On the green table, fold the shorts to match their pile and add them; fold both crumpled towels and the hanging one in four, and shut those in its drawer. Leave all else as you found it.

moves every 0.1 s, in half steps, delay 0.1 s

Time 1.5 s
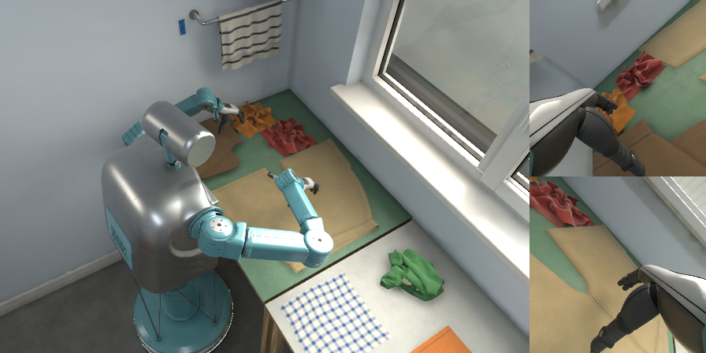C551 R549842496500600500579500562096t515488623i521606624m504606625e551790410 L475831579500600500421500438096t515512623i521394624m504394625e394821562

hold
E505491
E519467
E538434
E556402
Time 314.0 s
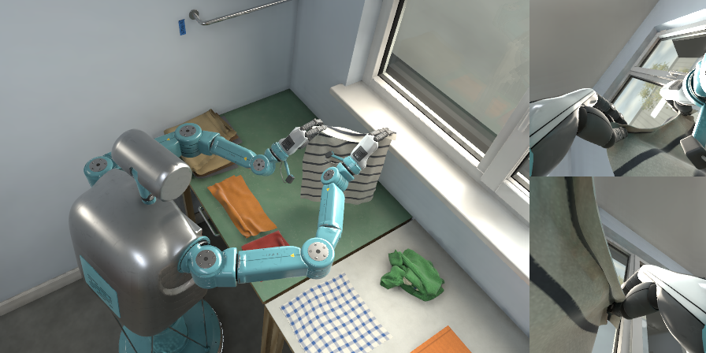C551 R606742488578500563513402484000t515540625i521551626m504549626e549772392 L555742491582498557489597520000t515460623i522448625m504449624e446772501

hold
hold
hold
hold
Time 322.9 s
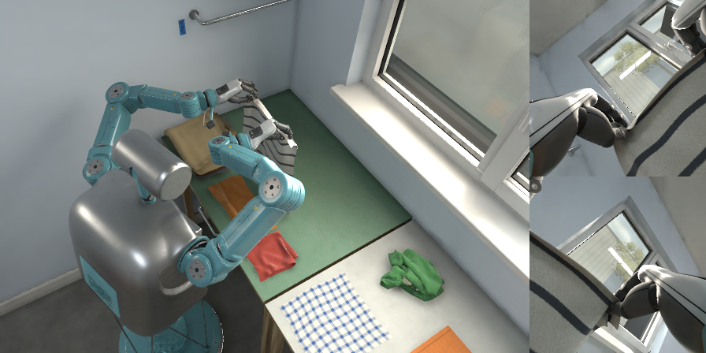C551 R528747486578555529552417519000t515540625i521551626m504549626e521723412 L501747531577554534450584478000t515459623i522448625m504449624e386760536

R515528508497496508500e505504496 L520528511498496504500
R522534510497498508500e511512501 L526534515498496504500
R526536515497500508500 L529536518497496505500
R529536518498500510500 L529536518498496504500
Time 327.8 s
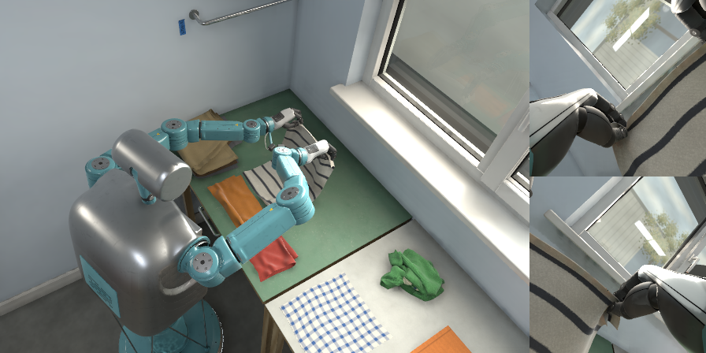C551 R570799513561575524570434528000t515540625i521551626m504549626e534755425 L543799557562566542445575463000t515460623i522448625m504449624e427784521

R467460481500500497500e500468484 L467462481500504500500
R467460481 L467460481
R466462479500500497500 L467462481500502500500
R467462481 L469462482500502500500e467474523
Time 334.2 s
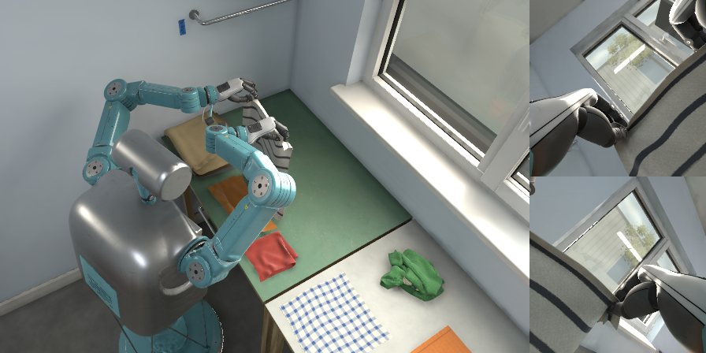C551 R524747484568570521566428521000t515540625i521551626m504549626e515716409 L500747530572562531443578475000t515459623i522448625m504449624e385755535

hold
hold
R526502515500498500500 L519510513500498500500
R550506530500496500500 L541520526500496500500
R564516537498494501500 L554530532500496500500
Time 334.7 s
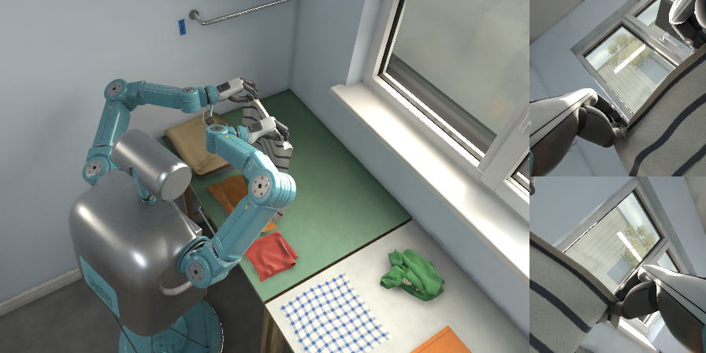C551 R527747486568570522566428522000t515540625i521551626m504549626e517718410 L502748532572562532443578475000t515459623i522448625m504449624e388757535

R561522534500494503500e524520500 L553530531500494500500
R557528532500494503500e524522503 L548534527500494500500
R553534531500494503500e524526506 L545536527500494500500
R552544532e525530510 L546542529498494501500
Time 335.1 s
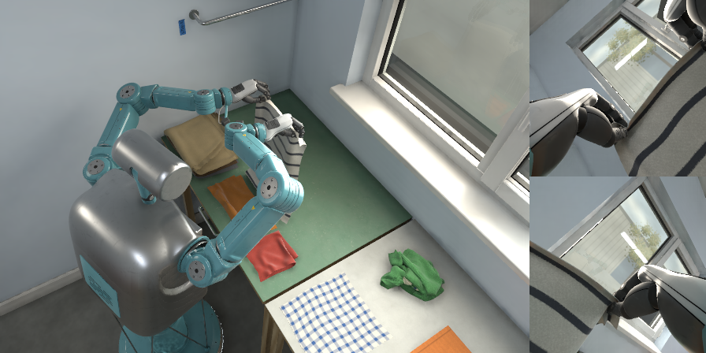C551 R539752494566571524567430525000t515540625i521551626m504549626e522723411 L513754538570563534444578473000t515459623i522448625m504449624e397761534

R550548530500496503500e522530513 L545546527500494503500
R548548527500496503500e522530513 L544546526500494503500
R546548526500498503500e519530515 L544548526498494501500
R546550526498500504500e517532517 L544550526498494501500
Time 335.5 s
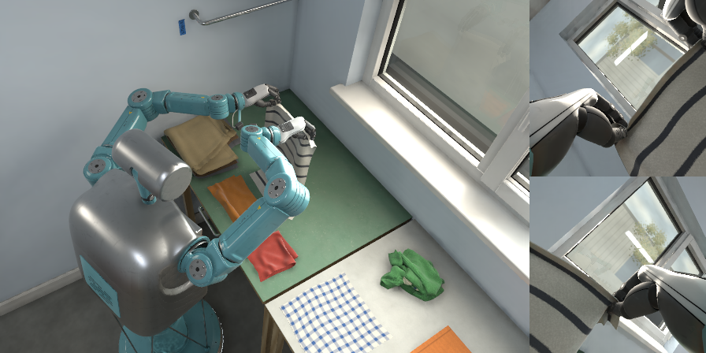C551 R550762500564573525567431527000t515540625i521551626m504549626e526729414 L522764544567564537444577470000t515459623i522448625m504449624e406766533

R544552526498500504500e514532519 L544552526500494503500
R544552526500498503500e514534519 L544552526501494502500
R544552526500498503500e511532519 L542552524500494500500
R544552526500500503500 L544552526500494500500
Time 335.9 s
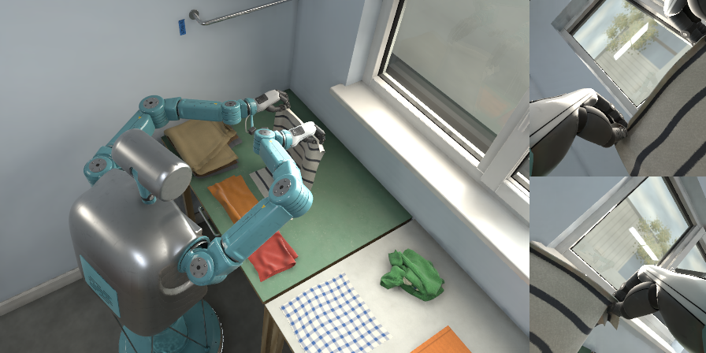C551 R559773506562574524569433528000t515540625i521551626m504549626e529736418 L531775550565565539444576467000t515459623i522448625m504449624e415772529

R545552527500500503500 L545550527500494500500
R545552527500500503500 L545552527499494498500
R545550527 L545550527500494497500e549526465
R541552526 L541552526502494499500
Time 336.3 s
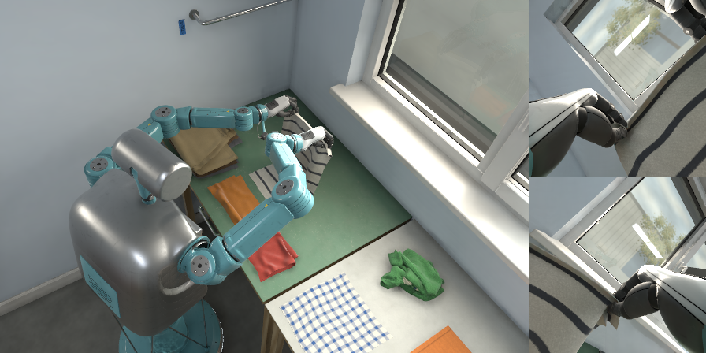C551 R568784512561576523571435528000t515540625i521551626m504549626e531745424 L541786556563565541445576464000t515459623i522448625m504449624e425778523

R535556522501498502500 L535556522502494499500
R529562518e512556514 L527562516
R520562511500500500500e509552513 L520562511
R511542504 L511540506
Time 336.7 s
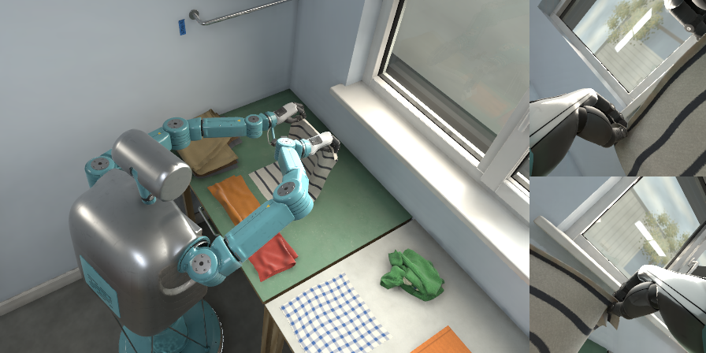C551 R575796516560577524571436528000t515540625i521551626m504549626e532755428 L548799560563565543447576463000t515459623i522448625m504449624e434785515

hold
R500498500
hold
hold
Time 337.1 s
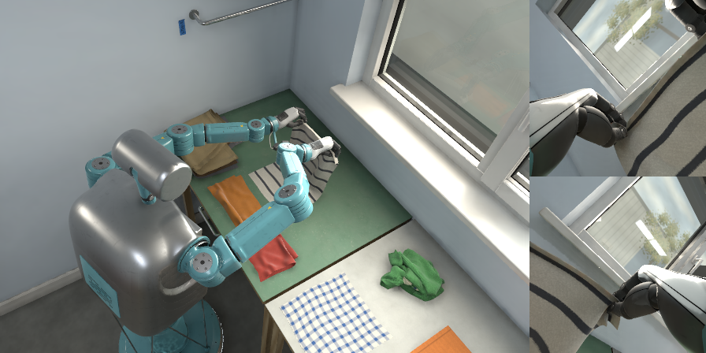C551 R576799516560576524571435528000t515540625i521551626m504549626e532756428 L549802560563564544447576463000t515459623i522448625m504449624e435786514

hold
hold
hold
hold
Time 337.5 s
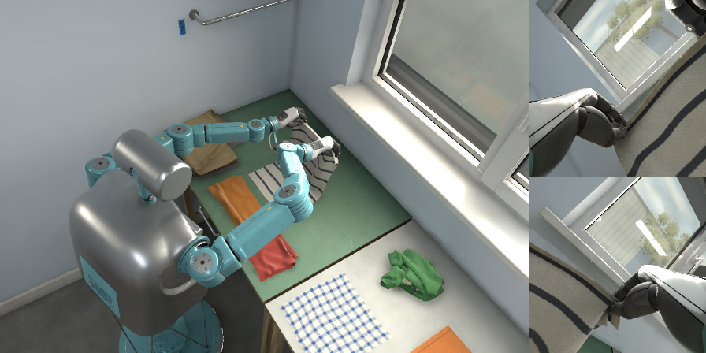C551 R576799517560576524571435528000t515540625i521551626m504549626e532756428 L549802560563565544447576463000t515459623i522448625m504449624e435786514

hold
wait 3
R496494498496504498500 L496494498500502500500
R492486497492506497500 L492486497499504498500
R485476495488510495500 L485478495496506498500
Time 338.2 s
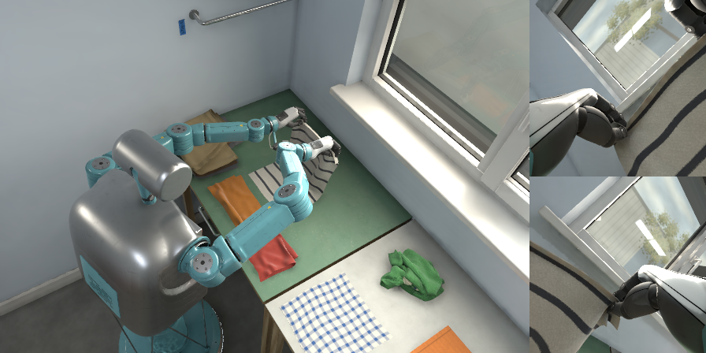C551 R575798516562576520571435528000t515540625i521551626m504549626e531755429 L548800560564564543447577463000t515459623i522448625m504449624e433785516

R482470494485514495500 L482474492495508497500
R478468493483516496500 L478470490493508495500
R477466491482516494500e482496519 L477468488493508495500
R475464490483514493500e486502517 L475464487495508497500
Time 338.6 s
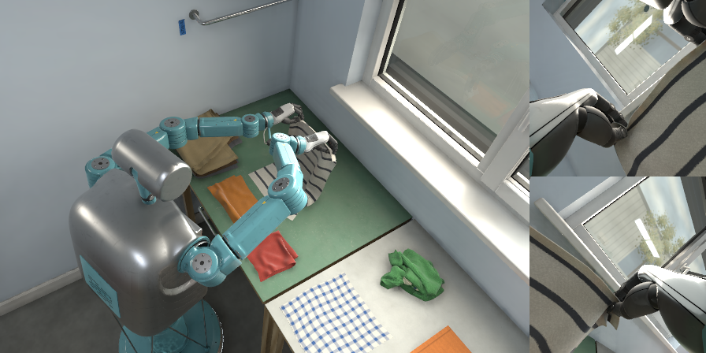C551 R571791514566575505571436528000t515540625i521551626m504549626e527753433 L544794558568564536447577463000t515459623i522448625m504449624e426783522

R477466488486514493500e486500515 L475464487495508497500
R475464487488512495500e487492509 L475464487496506498500
R473464487489510496500 L474468485497504500500
R475462487492508497500 L476464484
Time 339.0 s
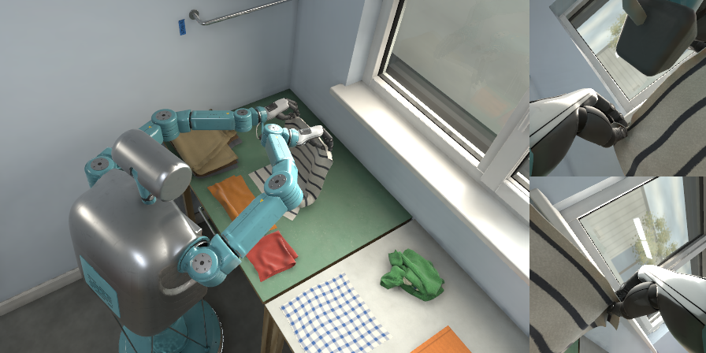C551 R566784511569572492571436528000t515540625i521551626m504549626e524752435 L539787554570564531447576463000t515459623i522448625m504449624e419779527

R474464485492506497500 L474466483e472474516
R471466485492506497500 L473464484e473474515
R471464485493506498500 L471466482e472476514
R470464484494506500500 L471466482e474478512
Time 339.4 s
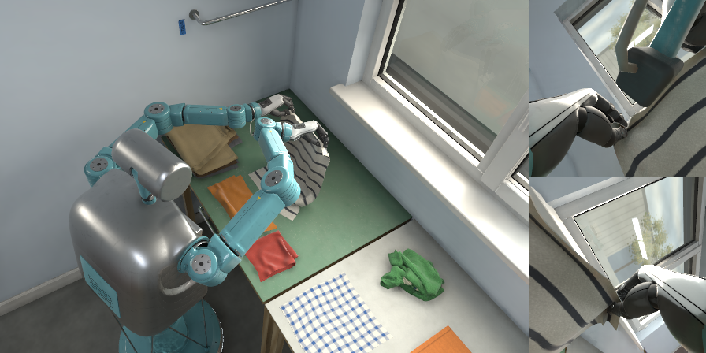C551 R560776507570570485571436528000t515540625i521551626m504549626e522747435 L533779551570564531447576463000t515459623i522448625m504449624e413774530

R469464482496504498500e485468495 L470466481e471478512
R471466482496504498500e485468495 L471466482e472478511
R473468484e489472494 L473468484e475480508
R478476487 L478476487e481484506
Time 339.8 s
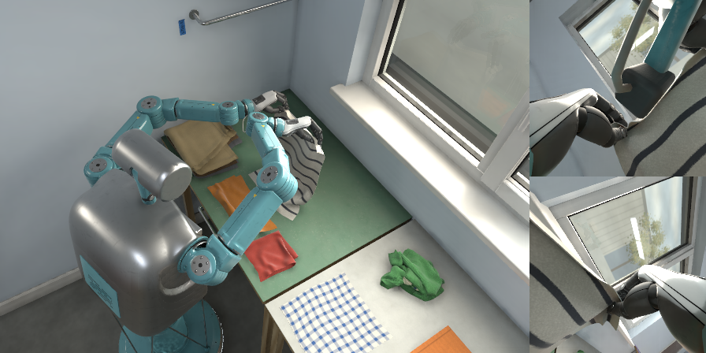C551 R554769503570569482571436528000t515540625i521551626m504549626e519741434 L527772547570564531447576463000t514459623i522448625m504449624e408770532

R484482490 L484482490e485488505
R493492495 Le491494502
R499496498 L497498500
L500500500
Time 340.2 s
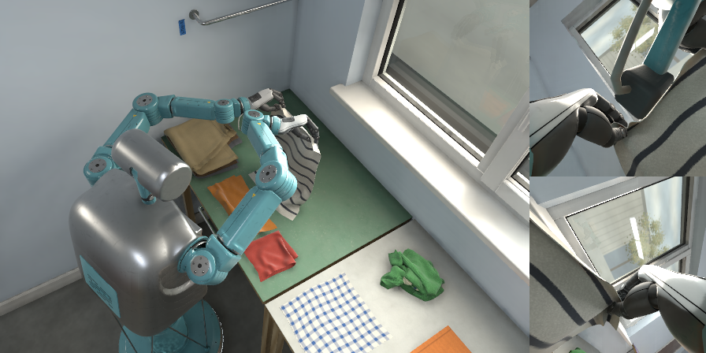C551 R552766502570569481571436528000t515540625i521551626m504549626e519739433 L524770546570564531447576463000t514459623i522448625m504449624e406768533

R500500500499500498500
hold
hold
hold
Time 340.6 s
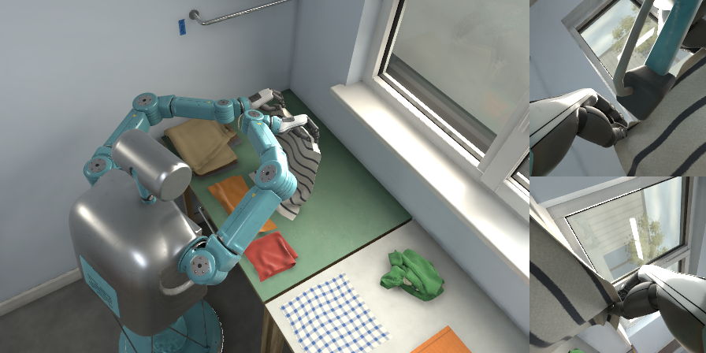C551 R552766502570569481571435529000t515540625i521551626m504549626e519739433 L524770546570564531447576463000t514459623i522448625m504449624e406768533

hold
hold
hold
hold
hold
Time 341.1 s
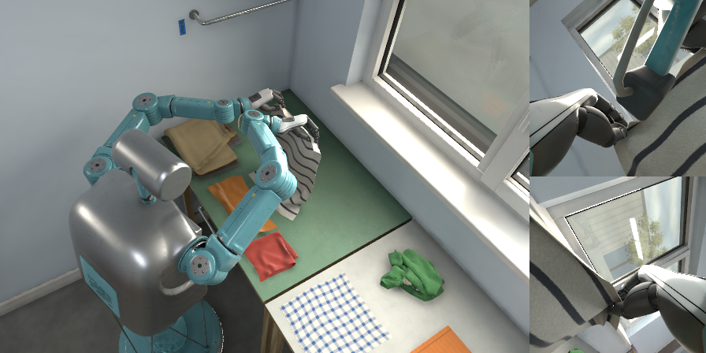C551 R552766502570569481571435529000t515540625i521551626m504549626e519739433 L524770546570564531447576463000t514459623i522448625m504449624e406768533

hold
R510502505 L508502503
R518502511 L516504510
R527506516 L527506516
R533508519 L531508521
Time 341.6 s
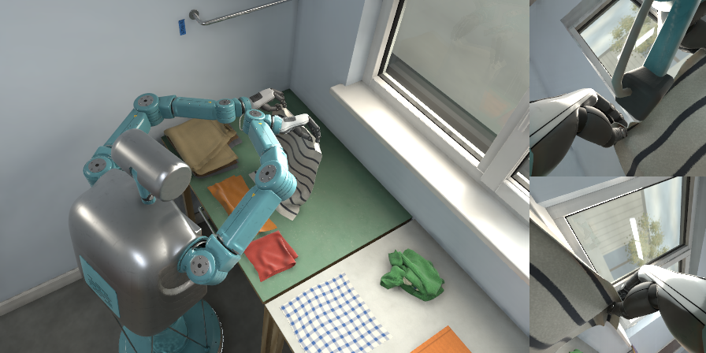C551 R554766503570569481571435529000t515540625i521551626m504549626e518741435 L527770547570564531447576463000t514459623i522448625m504449624e409769532

R538512523 L534514521
R538516523 L535518520
R535522522 L534522521
R533528519 L534528521
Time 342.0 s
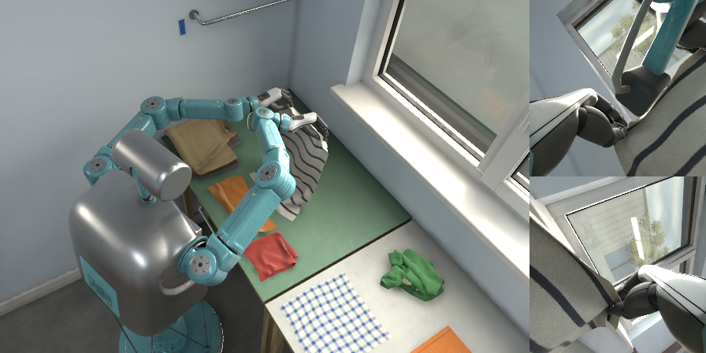C551 R562769508570569481571436528000t515540625i521551626m504549626e518746438 L534774551570564531447576463000t514459623i522448625m504449624e416771529

R530534519 L531534521e531516484
R530538519 L530536516e530518482
R530538519 L529538518e531522481
R530538516 L529538518502498499500e536522477
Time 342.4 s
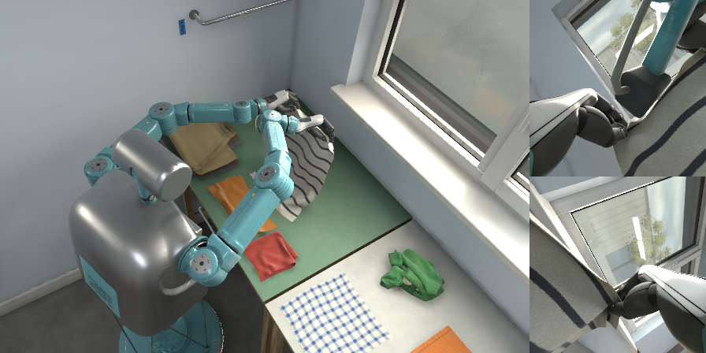C551 R569777512570569481571436528000t515540625i521551626m504549626e517753442 L541781556570564531447576463000t514459623i522448625m504449624e422775525

R529540518 L530538516504494502500e539522472
R529540518 L529538515505492503500e541522467
R523542514 L523540512505492503500
R516542510 L516542510
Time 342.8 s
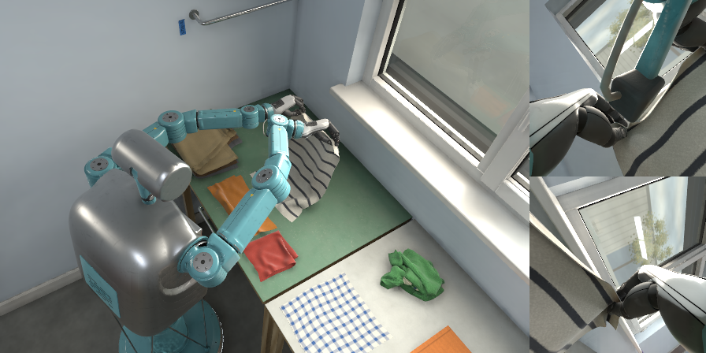C551 R575785516570569481571436528000t515540625i521551626m504549626e515761446 L547789559568564535447576463000t514459623i522448625m504449624e431779519

R511542506e499540508 L510540505
R507540505e501540504 L504540505
R503534503e503532503 L504532502
R500526500e503520503 L501524502
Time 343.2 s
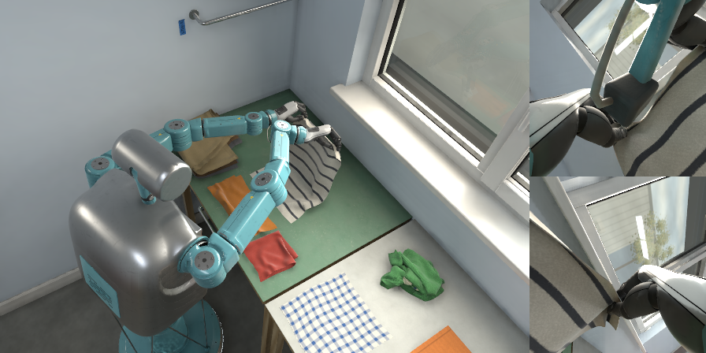C551 R577794517570569481571436529000t515540625i521551626m504549626e515768447 L549798561567564537447576463000t514459623i522448625m504449624e433784516

R500514500e502510499 L500514500
R500504500
hold
hold
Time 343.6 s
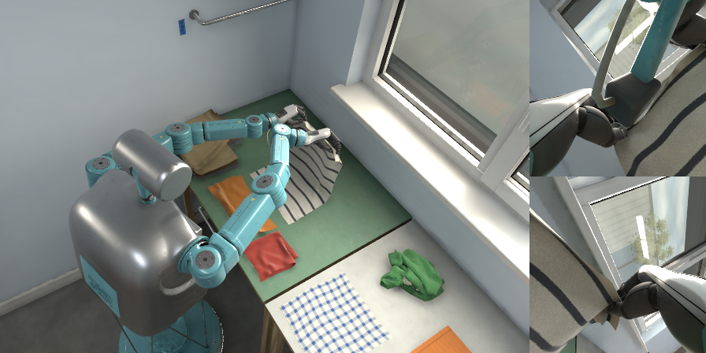C551 R577796517570569481571435528000t515540625i521551626m504549626e515770447 L549800561567564537447576463000t514459623i522448625m504449624e434786515

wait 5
L500500500
hold
R500506500 L500504500
R500516500 L500512500
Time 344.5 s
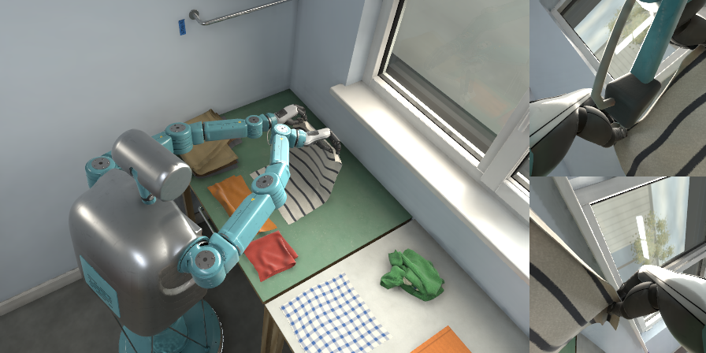C551 R577797517570569481571435528000t515540625i521551626m504549626e515770447 L549800561567564537447576463000t514459623i522448625m504449624e434786515

R500528500 L499522498
R500536500e500532500 L497530497
R497542497e506538498 L495534497
R496546495 L490536495
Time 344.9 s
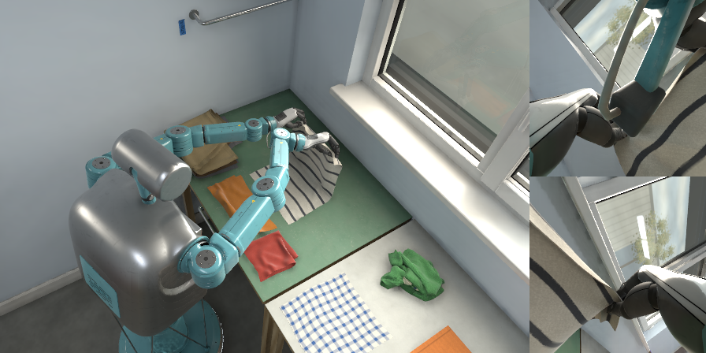C551 R577804517570569481571436529000t515540625i521551626m504549626e515776447 L548806560567564537447576463000t514459623i522448625m504449624e433790515

R488544492 L485536492497502500500
R477542486 L475536487493506501500
R472540480 L469536482491508502500
R469540477 L466534479491506502500
